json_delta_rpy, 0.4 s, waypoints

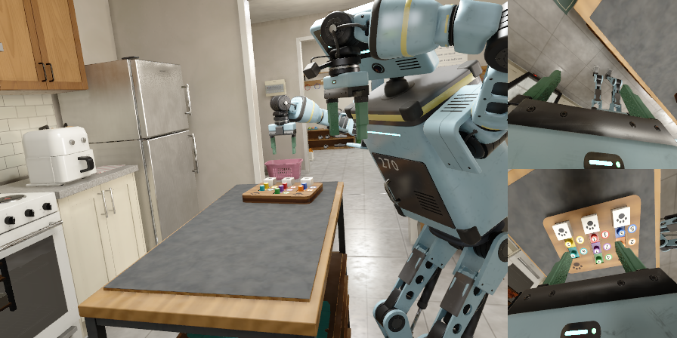R 293 -554 1040, 0 -1 -100, -78 62 -1, 80. L 421 264 1188, 0 0 -100, 0 -100 0, 110. Base. Camera 814 999 1275, -23 -96 -18, -96 25 -10

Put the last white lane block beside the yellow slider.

{"right": {"position": {"x": -0.8, "y": 1.5, "z": 1.7}, "rotation": {"roll": 0.5, "pitch": -0.2, "yaw": 0.0}}, "left": {"position": {"x": 0.2, "y": -0.2, "z": -0.1}}, "base": {"forward": 0.2, "left": 0.4, "turn_left": 0.0}}
